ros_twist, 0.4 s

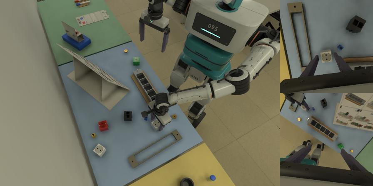R 321 -220 307, 0 0 -100, 7 -100 0, 128. L 565 32 41, 0 0 -100, -28 -96 0, 67. Base. Camera 906 196 947, -40 -35 -85, -66 75 1

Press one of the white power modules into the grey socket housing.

right_twist: {linear: {x: 0.000, y: 0.000, z: 0.000}, angular: {x: 0.00, y: 0.00, z: 0.00}}
right_gripper: {position: 0.128}
left_twist: {linear: {x: 0.000, y: 0.000, z: 0.000}, angular: {x: 0.01, y: 0.01, z: 0.00}}
left_gripper: {position: 0.027}
cmd_vel: {linear: {x: 0.000, y: 0.000}, angular: {z: 0.000}}
